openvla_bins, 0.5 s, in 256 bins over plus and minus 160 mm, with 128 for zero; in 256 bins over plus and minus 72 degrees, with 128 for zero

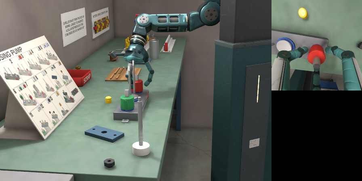R 5 -31 1500, 3 96 29, 50 -27 83, 57, tips 0 -37 152, 32 18 152, -32 19 152. Base. Camera 477, -3 -96 -29

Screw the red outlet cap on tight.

128 128 128 128 128 128 83 128 132 128 125 127 128 131 127 128 128 128 128
